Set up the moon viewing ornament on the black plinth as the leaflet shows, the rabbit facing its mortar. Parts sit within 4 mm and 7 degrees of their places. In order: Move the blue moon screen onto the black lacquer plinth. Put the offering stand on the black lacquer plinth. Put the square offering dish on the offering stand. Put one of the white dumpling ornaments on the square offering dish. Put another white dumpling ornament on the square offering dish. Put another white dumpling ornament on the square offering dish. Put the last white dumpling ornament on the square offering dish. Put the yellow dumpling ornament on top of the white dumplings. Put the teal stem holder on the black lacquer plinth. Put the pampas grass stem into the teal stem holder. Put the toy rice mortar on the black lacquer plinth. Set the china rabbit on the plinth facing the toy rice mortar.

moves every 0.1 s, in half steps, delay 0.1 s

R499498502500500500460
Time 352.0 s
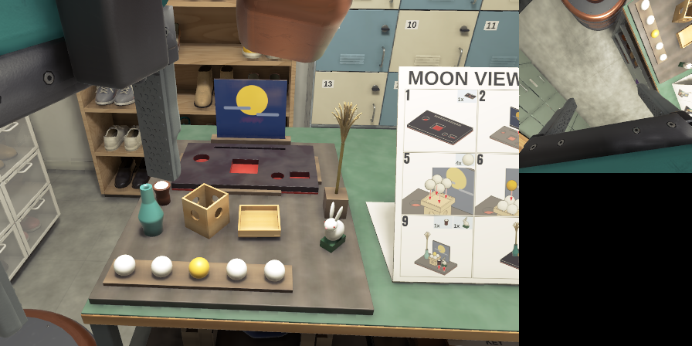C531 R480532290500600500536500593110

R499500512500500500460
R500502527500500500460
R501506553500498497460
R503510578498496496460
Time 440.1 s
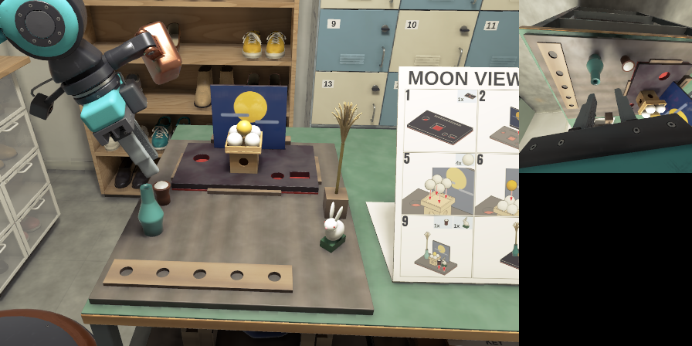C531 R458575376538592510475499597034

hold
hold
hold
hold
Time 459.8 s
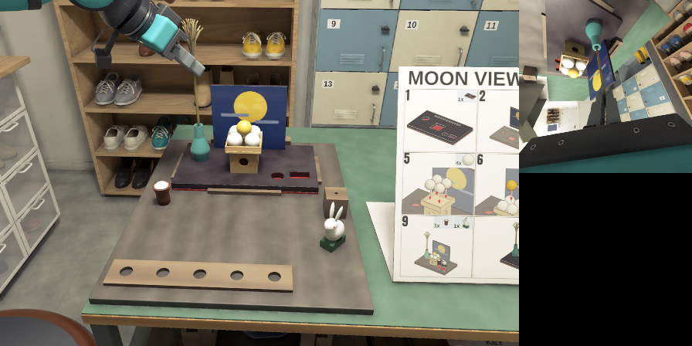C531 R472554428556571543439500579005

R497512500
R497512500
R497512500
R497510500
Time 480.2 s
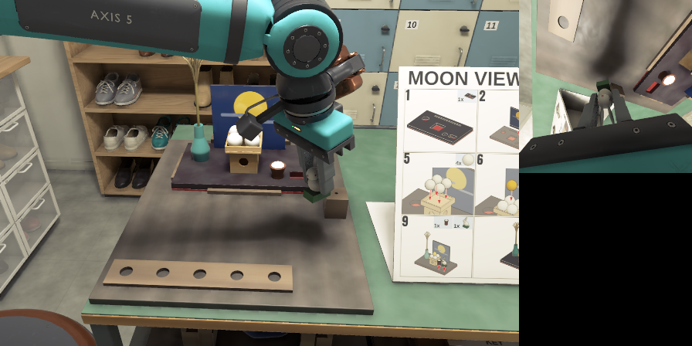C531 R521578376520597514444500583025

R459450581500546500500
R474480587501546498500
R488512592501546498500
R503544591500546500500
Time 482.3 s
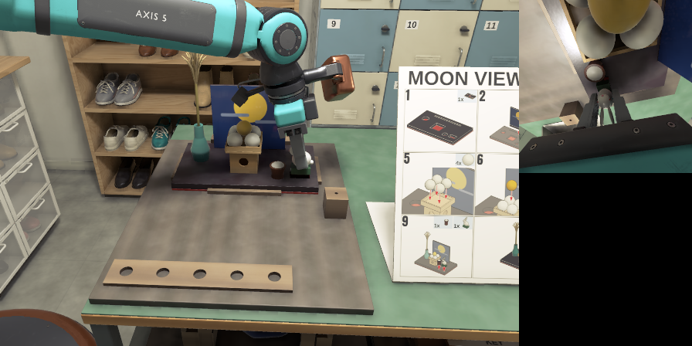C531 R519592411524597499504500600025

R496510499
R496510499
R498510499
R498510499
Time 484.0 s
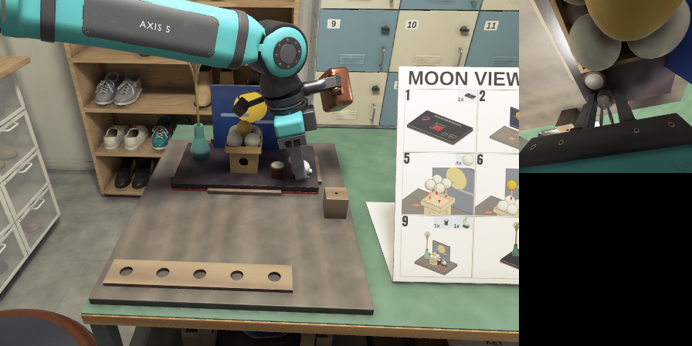C531 R519596411523597499504500600031

hold
R496482499
R493464500
R488438499
R485420497
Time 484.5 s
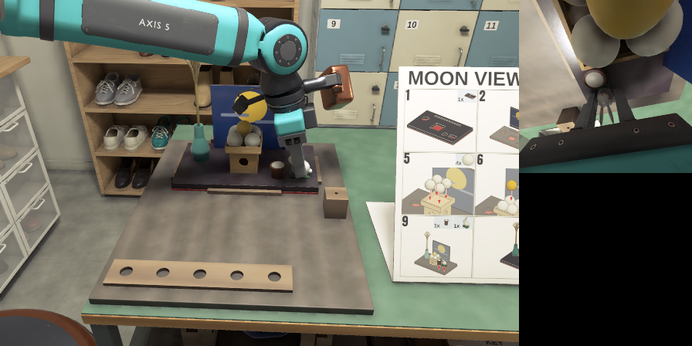C531 R519594411523597499504500600031

R479410488500500497500
R473408473
R461406452499500494500
R452408433500500493500
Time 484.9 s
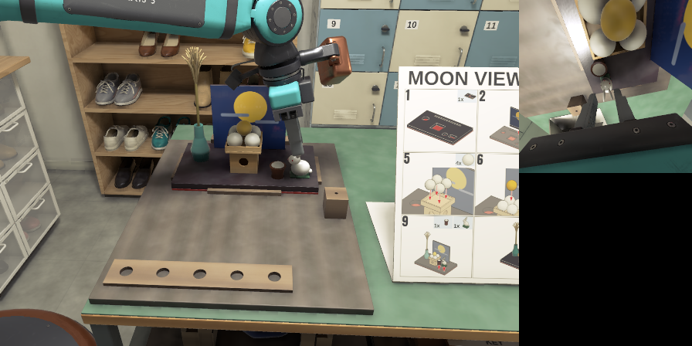C531 R516580408524597499503500600031

R444410417500500490500
R442414409500500490500
R441418408498500489500
R444424410500500490500
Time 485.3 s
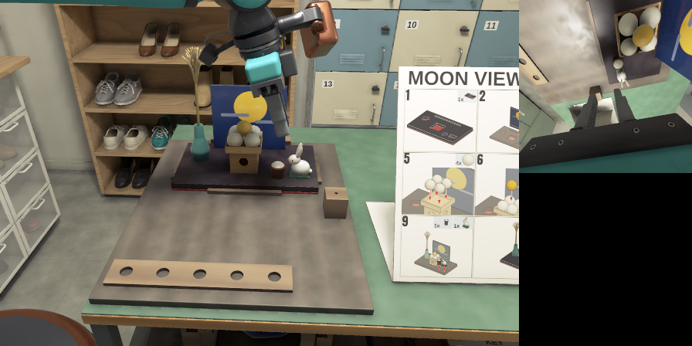C531 R507566395529596499503500600031

R449432424499500492500
R458444438499500494500
R472462457
R483476473
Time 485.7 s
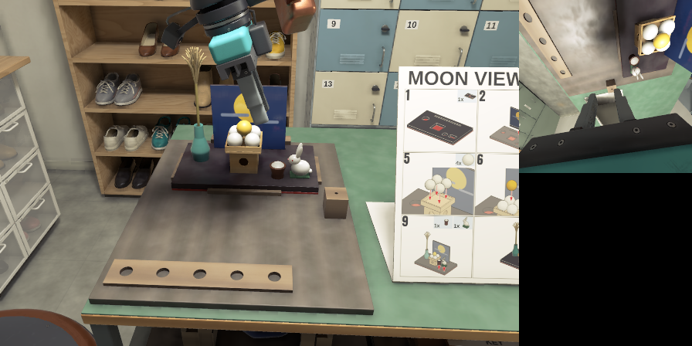C531 R499555383533594499503500600031

R491486486
R495492494
hold
hold
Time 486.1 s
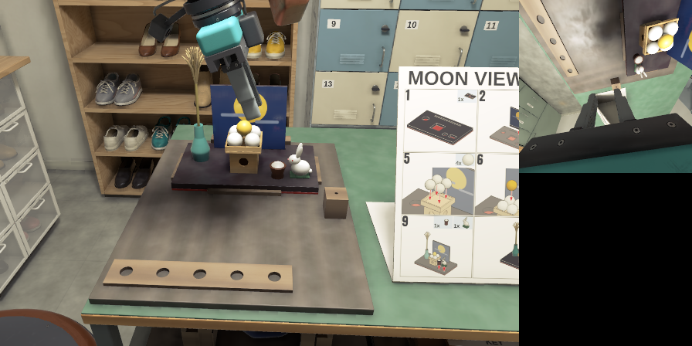C531 R498553381534594499503500600031

hold
hold
hold
hold
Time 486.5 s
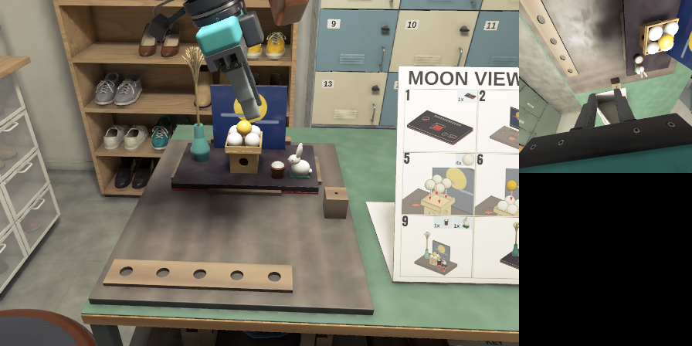C531 R498553381534594499503500600031

hold
hold
hold
hold
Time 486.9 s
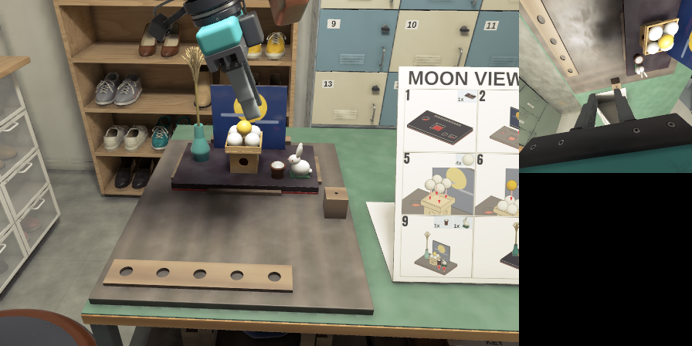C531 R498553381534594499503500600031

done
